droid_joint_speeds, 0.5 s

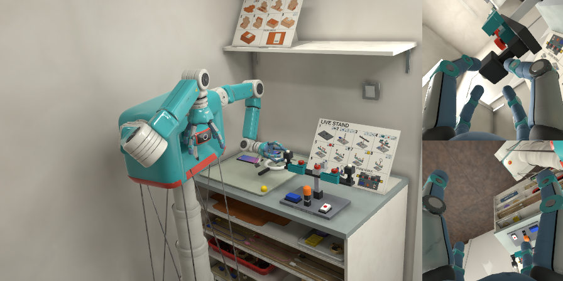R joints 87 62 -38 127 123 -112 4, 285 -209 487, 0 0 -100, 0 100 0, 126, tips 0 -73 123, 72 0 123, 0 72 123, -72 0 123. L joints 16 89 -101 120 85 82 -29, 277 424 196, 97 -23 0, 0 0 -100, 41, tips 0 28 123, 28 0 124, 0 -26 123, -28 0 123. Torso joints 600. Base. Camera 1040 -1264 961, -53 78 -34, 84 53 -11

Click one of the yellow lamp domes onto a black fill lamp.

[0.00, 0.00, 0.00, 0.00, 0.00, 0.00, 0.00, 0.00, 0.000, 0.000, 0.000, 0.000, 0.000, 0.000, 0.000, 0.000, 0.000, 0.000, 0.000, 0.000, -0.08, 0.13, -0.07, -0.06, -0.28, -0.15, 0.20, 0.64, 0.000, 0.000, 0.000, 0.000, 0.000, 0.000, 0.000, 0.000, 0.000, 0.000, 0.000, 0.000, 0.000, 0.000, 0.000, 0.000]
